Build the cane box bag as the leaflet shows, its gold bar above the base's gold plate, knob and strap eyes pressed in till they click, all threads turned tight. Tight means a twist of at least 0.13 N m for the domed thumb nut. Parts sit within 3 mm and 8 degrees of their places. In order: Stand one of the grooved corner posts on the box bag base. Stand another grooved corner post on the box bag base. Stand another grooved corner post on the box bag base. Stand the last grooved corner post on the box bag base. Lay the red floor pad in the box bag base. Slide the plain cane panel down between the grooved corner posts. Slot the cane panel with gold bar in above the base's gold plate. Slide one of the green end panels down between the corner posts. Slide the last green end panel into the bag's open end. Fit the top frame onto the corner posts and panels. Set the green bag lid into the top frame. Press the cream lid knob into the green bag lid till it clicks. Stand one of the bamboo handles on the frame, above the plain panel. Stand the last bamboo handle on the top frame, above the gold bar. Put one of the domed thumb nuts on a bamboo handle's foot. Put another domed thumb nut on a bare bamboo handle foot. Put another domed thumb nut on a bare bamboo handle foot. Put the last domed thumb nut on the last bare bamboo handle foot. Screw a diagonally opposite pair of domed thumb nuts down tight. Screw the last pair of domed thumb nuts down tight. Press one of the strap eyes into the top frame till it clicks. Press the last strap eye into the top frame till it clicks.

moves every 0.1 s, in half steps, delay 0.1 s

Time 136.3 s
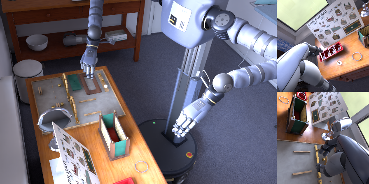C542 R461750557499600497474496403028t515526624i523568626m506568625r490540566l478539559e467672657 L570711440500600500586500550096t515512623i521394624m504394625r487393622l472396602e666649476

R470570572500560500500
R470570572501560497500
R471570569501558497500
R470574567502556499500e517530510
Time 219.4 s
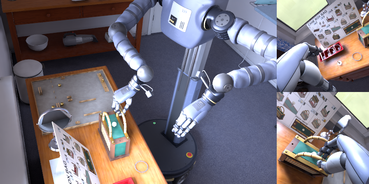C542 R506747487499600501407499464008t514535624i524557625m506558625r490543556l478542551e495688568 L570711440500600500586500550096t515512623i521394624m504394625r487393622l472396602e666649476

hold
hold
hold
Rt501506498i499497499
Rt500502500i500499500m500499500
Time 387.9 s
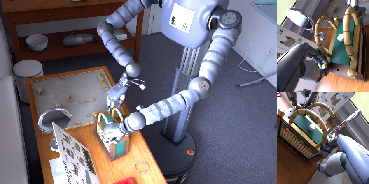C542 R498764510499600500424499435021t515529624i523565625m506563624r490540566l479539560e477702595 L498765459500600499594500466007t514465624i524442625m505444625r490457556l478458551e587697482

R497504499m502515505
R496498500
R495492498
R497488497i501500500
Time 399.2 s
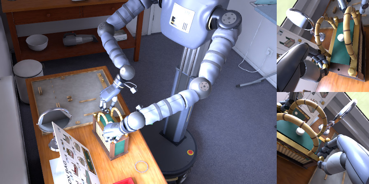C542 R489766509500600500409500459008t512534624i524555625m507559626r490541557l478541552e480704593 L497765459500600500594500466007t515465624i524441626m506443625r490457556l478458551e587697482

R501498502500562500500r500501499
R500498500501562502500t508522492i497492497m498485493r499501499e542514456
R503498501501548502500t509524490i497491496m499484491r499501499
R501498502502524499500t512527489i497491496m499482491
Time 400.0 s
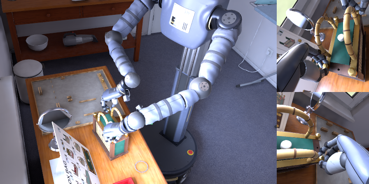C542 R489766509500600500400500504002t510537623i524556625m501553623r490543556l478542551e489708584 L497765459500600500594500466007t515465624i524441626m506443625r490457556l478458551e587697482

Rt508523490
Rt507515495i498493497m503495497r500499502l500499501
Rt506500500i499501499m502503500r500499504l501498506
Rt505491502i500506500m502510501r500498508l500499505
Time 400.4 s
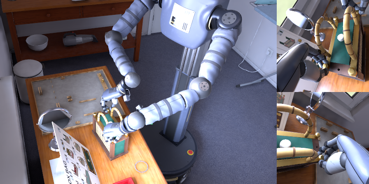C542 R489766509500600500400500503005t511537623i526559625m504556624r490542558l478540553e489708584 L497765459500600500594500466007t515465624i524441626m506443625r490457556l478458551e587697482

R499498498500492500500t504490502i499506500m502510501l500499504
R499498498500462500500t503492501i499504500m501509501r500500504
R500498500500432500500t501497500i498502500m501503500r500500502l501500502e450480545
R501498502499418498500i499500500m501500500r500500502
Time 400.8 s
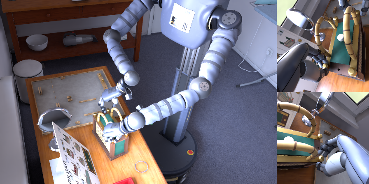C542 R489765508499600500403499477023t516528624i524565625m506566625r490540565l478540557e483706589 L497765459500600500594500466007t515465624i524441626m506443625r490457556l478458551e587697482

R502500504499416498500t499501500l501500502
R501500502500416500500e450462552
R503500501500424500500
R503500501499454498500
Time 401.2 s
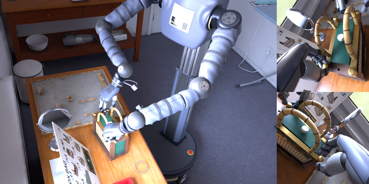C542 R488765509499600500433500426022t515529624i524565625m507565625r490540566l479540559e473699600 L497765459500600500594500466007t515465624i524441625m506443625r490457556l478458551e587697482

hold
hold
hold
Rt500505500i500496500m500496500
hold
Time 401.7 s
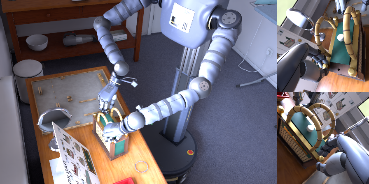C542 R489765509500600500438500421021t515529624i523564625m507565625r490540566l479540559e472698601 L497765459500600500594500466007t515465624i524441625m506443625r490457556l478458551e587697482

Rt500505500i500496500m500495500
Rt500504500i500496500m500498500
Rt500499500i500496500m500501500
Rt500501500i500501500m500499500
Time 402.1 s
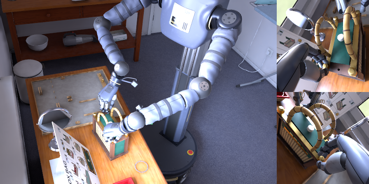C542 R489766509500600500438500421012t515533625i524559625m507562626r490540566l479540559e472698601 L497765459500600500594500466007t515465624i524441626m506443625r490457556l478458551e587697482

Rt501511497i499497499m499494498r500500499l500500499
Rt502519494i499493497m499490496r500500497l500500497
Rt501515495m500492497
Rt501517494i499493497m500491496r500500497l501501498
Rt501516494r500500497l501501498
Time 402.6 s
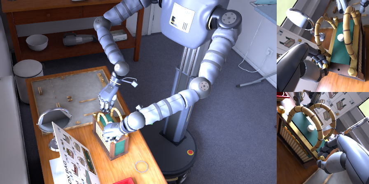C542 R489766509500600500438500421008t515536624i524557624m506561625r490540562l479540556e472698601 L497765459500600500594500466007t515465624i524441626m506443625r490457556l478458551e587697482

Rl501501498
Rr500500497l500500498
hold
Rr500501497l500500498
R498498501
hold
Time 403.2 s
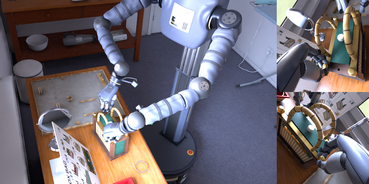C542 R489766509500600500438500421008t515536624i524557624m506561625r490541558l478541552e472698601 L497765459500600500594500466007t515465624i524441626m506443625r490457556l478458551e587697482

Ri498495498r500501498l500501498
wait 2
R500498500500526500500i499494498r500502499
R500496500500552500500e525522472
R500498500500560500500
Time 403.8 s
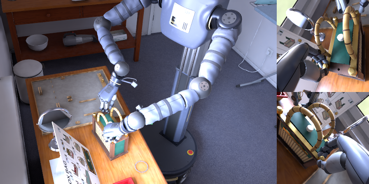C542 R489766509501600500429500430008t515536624i523557624m506562625r490543556l478542551e475701598 L497765459500600500594500466007t515465624i524441625m506443625r490457556l478458551e587697482

R500498500501562502500m499489495
R501498502501562502500t503516494m499488495
R502498504501562502500t505519493i499495498m499485494e538518457
R500498504502564499500t506521492i499494498m499483493
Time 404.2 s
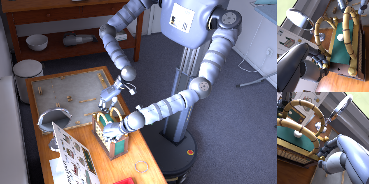C542 R489766508500600499405500469007t512537623i523555624m506563626r490543556l478542551e483706590 L497765460500600500594500466007t515465624i524441626m507443625r490457556l478458551e587697482

R499498503502560499500t507522491m499482492
R502498504501536502500
R500498504501512502500t508522491m499484492
R497498503
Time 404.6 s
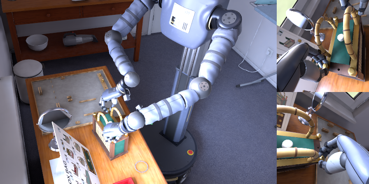C542 R489766508500600500400500503006t511537623i524555624m506562626r490543556l478542551e489708584 L497765460500600500594500466007t515465624i524441626m507443625r490457556l478458551e587697482

Rt510522491 Lt499478491m499507497
R501500502500500500500
R501500502
hold
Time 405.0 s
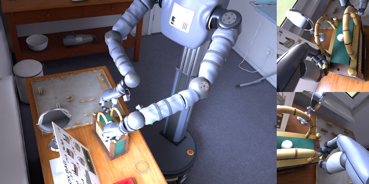C542 R489766508500600500400500503006t511537623i524555624m505562625r490543556l478542551e489708584 L497765460500600500594500466007t514464624i524441625m506443625r490457556l478458551e587697482

hold
R497498503t509519493m500486494
Rt504508498i499498499m500494498
R497498503t500499500i500501500m500501500
R497498503500494500500t500498500i500502500m500502500
R497500503500464500500t500498500i500503500m500503500
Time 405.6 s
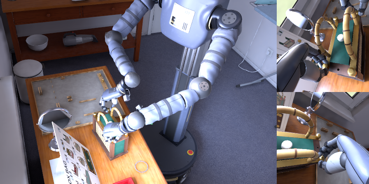C542 R489765509500600500400500503010t510535624i524556624m506563626r490543556l478542551e488708585 L497765460500600500594500465007t514464624i524441625m505443625r490457556l478458551e587697482

R498500501500434500500t500497500i500503500m500504500
R498500501500418500500i500503500m500502500e444472552
R501500502500414500500t500498499m500499500
R503500501500414500500m500499500
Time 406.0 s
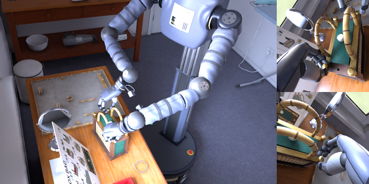C542 R488766509500600500410500457017t510531624i524560624m506566626r490543556l478542551e478703595 L497765460500600500594500466007t514464624i523441625m505443625r490457556l478458551e587697482

R503500501500420500500t501500499e454462546
R503500501499448498500t501499500i500501500r500499502l500499501
Rt503499501i500502501r500498504l500499503
Rt503498501i500503501r500496505l501498506
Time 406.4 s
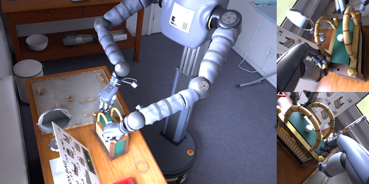C542 R488766509500600500438500422018t511530623i524561624m506565626r490543557l478541551e472698601 L497765460500600500594500466007t514464624i523441625m505443625r490457556l478458551e587697482

R502498499500498500500m501500500r500498506l500500504
Ri499503501l500500503
Rt501503501i499497501m500495500r500501505l501499504
Rt501504500i500495500m500494499r500500503
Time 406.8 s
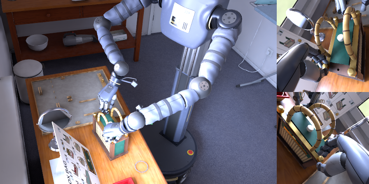C542 R488766509500600500439500421020t514529624i524564626m506565626r490540563l478540557e472698601 L497765459500600500594500466007t514464624i523441625m505443625r490457556l478458551e587697482

Rt501505500i500493499m500494499 Lt501478491
Rt501505500m500495500
Rt501500500i500499500m500501500
Rt501510497i499494498m500496498r500500499l500500499
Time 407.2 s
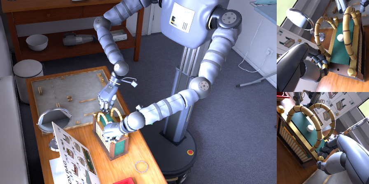C542 R488766509500600500439500421011t515533624i524559626m506559625r490540566l479539559e472698601 L497765459500600500594500466007t514464624i523441625m505443625r490457556l478458551e587697482

Rt502521492i498489496m499491495r500500497l500500497
hold
Ri498489496m500490496r500500497l501500497
Rt503519493r500500497
Rr500500497l501501498
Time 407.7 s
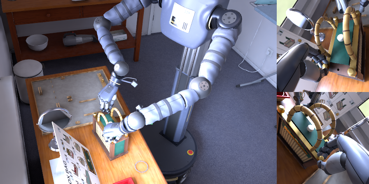C542 R488766509500600500439500421008t514535624i525557625m507558625r491540562l479539556e472698601 L497765459500600500594500466007t514464624i523441625m505443625r490457556l478458551e587697482

Rr500500497l500500498
hold
Rr500501497l500500498
hold
hold
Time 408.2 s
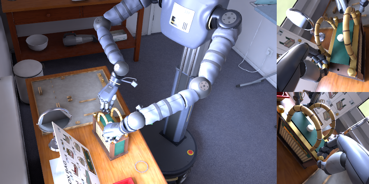C542 R488766509500600500439500421008t515535624i525557625m507558625r491540558l479539553e472698601 L497765459500600500594500466007t514464624i523441625m505443625r490457556l478458551e587697482

R502500499t503519493r499501499l500501499
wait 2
R504500500500526500500r500501499l500501499
R504500500500554500500
R502500499500564500500t504521492i497490496m499489495r500502499l500501499e534528464
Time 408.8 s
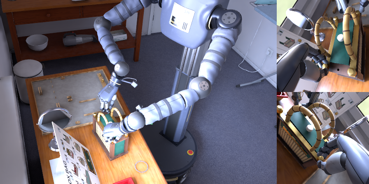C542 R489766509500600500429500430008t513535624i525557625m507559625r490542556l478541551e475701598 L497765459500600500594500466007t514464624i523441625m505443625r490457556l478458551e587697482

R500500500500564500500t507523491i497489496m498487494 Lt501482493i497516493m501506497
R501500502500564500500t509526489i497488495m498485492
R501500502503564501500t511528488i497488495m498484492 Lt501481493
R500498500503564501500e543516453 Lt501478492i497517493m500507497
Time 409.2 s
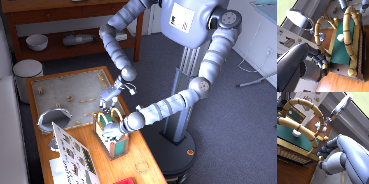C542 R489766509500600499405500470007t510536623i525556625m506558625r490543556l478542551e484707590 L497765459500600500594500466008t514465624i523441625m506443625r490457556l478458551e587697482

R500498500500558500500t511523491m500487494 Lt501477491
R499498503500536500500t511524490i496488495m501486493
Rt512526489m501485492
R499498503501504502500t513526489
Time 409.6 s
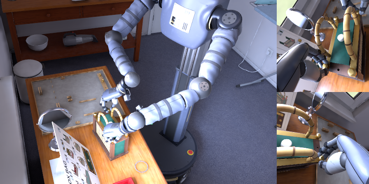C542 R489766508500600500400500503005t510537623i525555625m504558625r490543556l478542551e489709584 L497765459500600500594500466007t514465624i524441625m506443625r490457556l478458551e587697482

Ri496488495
hold
Rt511520492i497491496m501489494
Rt504507498i499497499m501496498
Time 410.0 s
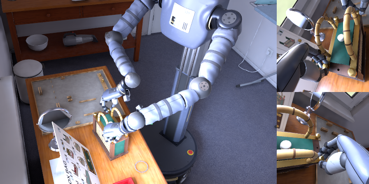C542 R489766508500600500400500504006t509536623i524555625m504558625r490543556l478542551e490709584 L497765459500600500594500466007t514465624i524441625m506443625r490457556l478458551e587697482

Rt500499500i501500500m500501500
Rt500498500i501502500m499502500
R501498502502494499500t501497500i500503500m499503500
R501498502500464500500t501497500i500504500m499504500
R501498502500434500500t504495501i500507500m501503500r500498504l500499504e450480545
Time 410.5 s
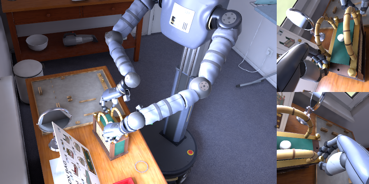C542 R489765508500600500400500499012t509533623i525558625m504562625r490543556l478542551e487708586 L497765459500600500594500466007t514465624i524441625m506443625r490457556l478458551e587697482

R499500503499420498500t504497501i499506500m502502500l500499503
R501500502499416498500t504498501r500498506l501498505
R503500501500416500500l500499502e448464552
R502498499500422500500t502500500m501501500r500500504l500500502
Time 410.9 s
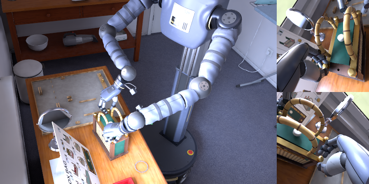C542 R489766509500600500418500443021t513529624i524565625m505564625r490541561l478540555e476702597 L497765459500600500594500466007t514465624i524441625m506443625r490457556l478458551e587697482

R500498500499450498500r500500502l500500502
Rr500500502
Rr500500502
Rl500500502
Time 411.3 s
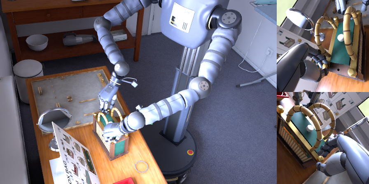C542 R489765509500600500438500422021t515529624i524565625m506565625r490541565l478540557e472698601 L497765459500600500594500466007t514465624i524441625m506443625r490457556l478458551e587697482

hold
R503500501i500500501l501500501
R504500500
hold
Rl500499501
